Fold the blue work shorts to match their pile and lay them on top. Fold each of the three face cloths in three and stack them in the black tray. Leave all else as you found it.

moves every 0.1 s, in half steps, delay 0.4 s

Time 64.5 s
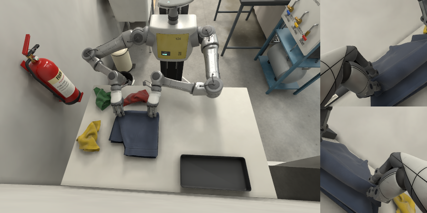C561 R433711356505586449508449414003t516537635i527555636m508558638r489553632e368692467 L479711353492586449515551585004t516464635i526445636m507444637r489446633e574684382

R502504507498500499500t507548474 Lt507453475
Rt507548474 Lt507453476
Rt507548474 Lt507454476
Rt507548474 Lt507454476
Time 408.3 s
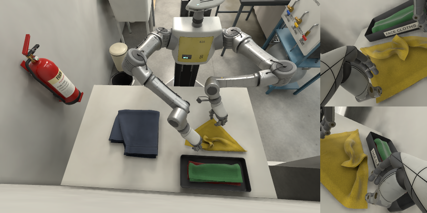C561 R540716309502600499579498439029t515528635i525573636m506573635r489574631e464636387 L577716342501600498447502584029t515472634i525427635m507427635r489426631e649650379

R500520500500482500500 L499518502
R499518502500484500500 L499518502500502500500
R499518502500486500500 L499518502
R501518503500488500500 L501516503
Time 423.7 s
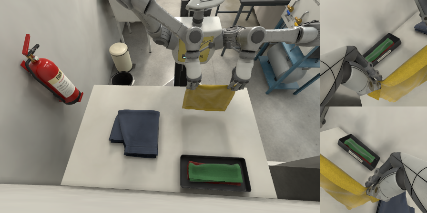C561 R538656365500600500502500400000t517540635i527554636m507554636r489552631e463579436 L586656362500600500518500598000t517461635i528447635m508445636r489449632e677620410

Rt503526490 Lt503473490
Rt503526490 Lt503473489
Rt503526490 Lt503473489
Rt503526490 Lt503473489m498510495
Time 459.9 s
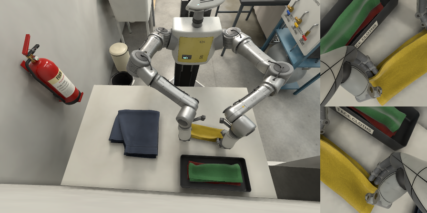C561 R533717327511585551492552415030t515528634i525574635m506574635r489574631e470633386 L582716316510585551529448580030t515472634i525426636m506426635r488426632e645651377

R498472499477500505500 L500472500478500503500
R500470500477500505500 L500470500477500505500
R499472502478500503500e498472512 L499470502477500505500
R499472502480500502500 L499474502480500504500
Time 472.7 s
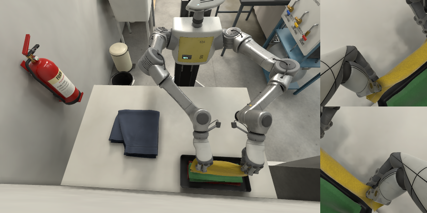C561 R543686271498593464505464407003t516534635i524553635m507555636r489552631e488630383 L588686268498593464519536592006t516466636i518445636m506443636r488448632e650651379

R497532497t503526491 L499532497t503471489
R499530502t503526491 L499528502t503471489
R497528503t503526491 L499528502t503471490
R497526503t503526491 L499526502t503471490
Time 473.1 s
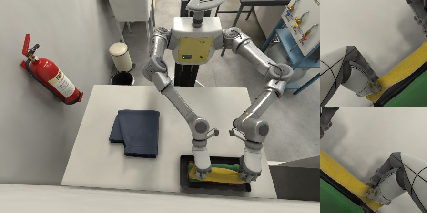C561 R542694266498593463505464407003t516534635i524553635m507555636r489552631e491638380 L587694263498593463519537591006t516466636i518445636m506443636r488448632e647656377

R497524503t503526491 L499524502t503471489
R498520506t503526491e508518496 L499518504500500500500t503471489i503517493
R498516508t503526491e505514497 L499516508502500501500t503471489
R498512512503498499500t503526491e501510498 L500512513t503471490m499509496
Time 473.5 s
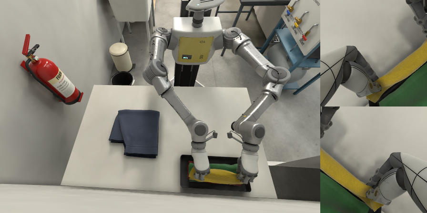C561 R543700265498593463505463407003t516534635i524553635m507555636r489552631e490643379 L587700263498593463519537591006t516466636i518445636m506443636r488448632e647661377

R499512516504500499500t503526491e503506499 L501510515504500499500t503471490
R498510518504500499500t503526491 L499510516506500500500t503471490
R498508518506500500500t503526490 L499508516506500500500t504471489
R496508518506500500500t503526490 L500508519506500500500t504471489
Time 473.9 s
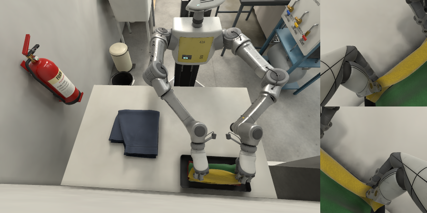C561 R543704266498593463505463407003t516534635i524553635m507555636r489552631e490644379 L587704263497593463519536591006t516466636i518445636m506443636r488448632e647663377

R501508517506500500500t503526490 L501508517507500498500t504471489
R501508517508500501500t503526491 L501508517507498498500t504471489e494492498
R499508516508498501500t503526491 L499506516507498498500t504471489
R499506516508498501500t503527490 L501506515508500501500t504471489
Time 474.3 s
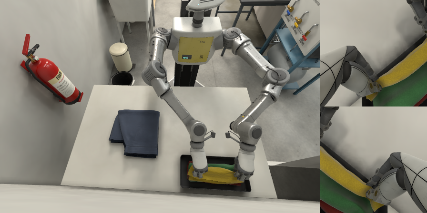C561 R543707269498595467505468406003t516534635i524553635m507555636r489552631e489643379 L587707267497595467519532593006t516466636i518445636m506444636r488448631e649663378

R498506514506500500500t503527490 L500504515508500501500t504470489
R498502512506500500500t503527490 L499502510506500500500t504470490
R499502510504500499500t503527490 L499500508504500499500t504470490
Rt503527490 L498500506503500499500t504470489
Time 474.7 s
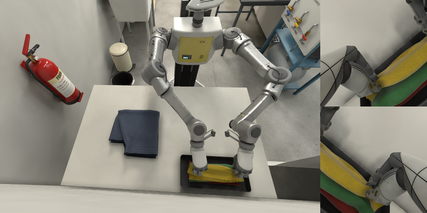C561 R543709272498596473506473404003t516534635i524553635m507555636r489552631e489642380 L588709270498596472519528594005t516466636i518445635m506444636r488448631e649661378

Rt503527490 Lt504470489
Rt503527490 L499498504t504470489
Rt503527490 Lt504470489
Rt503527490 Lt504470489
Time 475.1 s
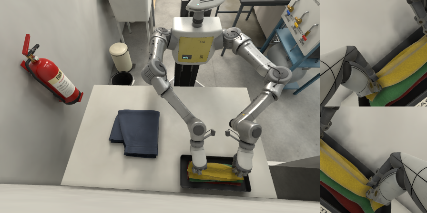C561 R543710274499597476505476403003t516534635i524553635m507555636r489552631e489641380 L588710271498597476519524595005t516466636i518445635m506444636r488448631e650660378

Rt503527490 Lt504470489
Rt503527490 L499496504t504470489
R498496506t503527490 Lt504470489
Rt503527490 Lt504470489
Rt503527490 Lt504470489
Rt503527490 Lt504470489
Rt503527490 Lt504470489
Rt503525491i497486494 Lt503471490i503516494r500499500
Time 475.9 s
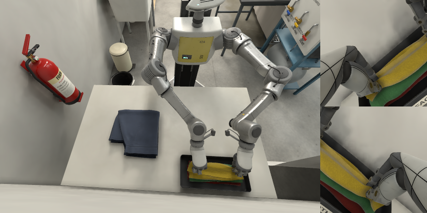C561 R543710274499597476505476403003t516534635i524553635m507555636r489552631e489641380 L588709271498597476519524595005t516466636i518445635m506444636r488448631e650660378

R498498506t501515495i500497498m499501499r500508501 L498498506t502482494i505508497m501499498r500492501
R498500508t499500499i502514502m499514500r500520502 L498498508t500500497i504491500m501487499r500481502
R498498508t498491499i502521500m499516499r500521500 L499498508t499509498i501478500m500486499r500479500
R499498508t498488500i500521500m500517499r500514499 L499498508t498510499i500477499m500483500
R499498508t498490500i500512498m500511500r500508499 L499498508t498510500i500483498m500490500r500492499
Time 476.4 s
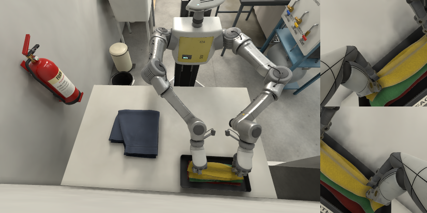C561 R543709274499597476506476403004t516535635i523554636m507556636r489554632e488641380 L588709272498597476519524595006t516466636i524447635m506442636r488445632e650660378

R499500508t499497500i500504499 L498498508t499503500i500495500m500495500
R498500508m500501500 L499498508
R497498510i500499500 L499498508t500499500i500502501m500501500
R499498510 L499498508
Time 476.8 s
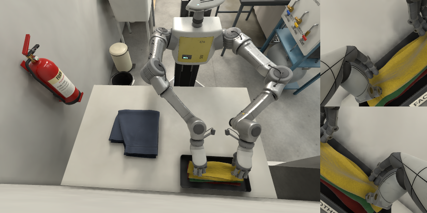C561 R543710275498597476506476403035t514525634i525577636m506576635r489575632e488641380 L588710273499597476519524595036t514475634i525423635m506423635r488425632e651660379

R499498508 L499498508i500501500
R499500508 L499498508
hold
L498498506
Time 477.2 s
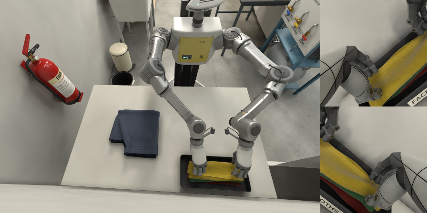C561 R543710277499597475506476403036t514525634i525577635m506577635r489577632e486640380 L588710274498597476519524595036t514476634i525423636m506423635r488423632e652660379

R499498504
hold
hold
R499494504 L499494502
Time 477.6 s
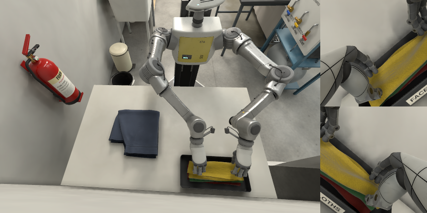C561 R543710277498597476506476403036t514525634i525577635m506577635r489577632e486640380 L588710275498597476519524595036t514475634i525423636m506424635r488423632e652660379

R499488504 L499490502
R499482504502500501500 L499482504
R499478504503500499500e512488502 L499476504502500501500
R498472506503500499500 L499470504504500499500
R498466506 L498466506
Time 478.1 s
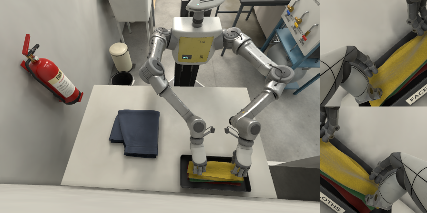C561 R543709278499597476506476403036t514525634i525577635m506577635r489577632e486640380 L588709275499597476519524595036t514475634i525423636m506424635r488423632e652660379

R496462507504500501500 L499462508504500499500
R494460511506500500500 L503458511504500499500e494470500
R496456513 L505458512504500499500
R495456515504500499500 L504458514504500499500
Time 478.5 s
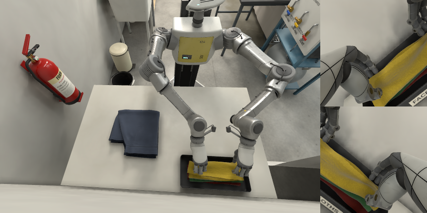C561 R543704278499597477505477403036t514525634i525577635m506577635r489577632e487635381 L588704275499597478519522596036t514475634i525423636m506424635r488423632e652656379

R493464515504500499500 L504464514504500499500
R494472511504500501500 L503470511504500499500
R496486507
R499494504502500501500
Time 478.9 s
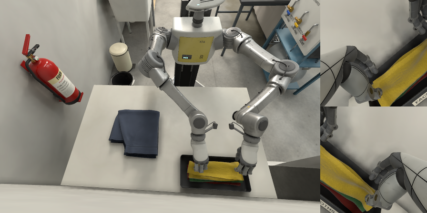C561 R543696280499598481505481402036t514525634i525577635m506577635r489578632e486630383 L589696277499598481519519596036t514475634i525423636m506424635r488423632e653650380

L499498502
hold
hold
R499504502504500499500
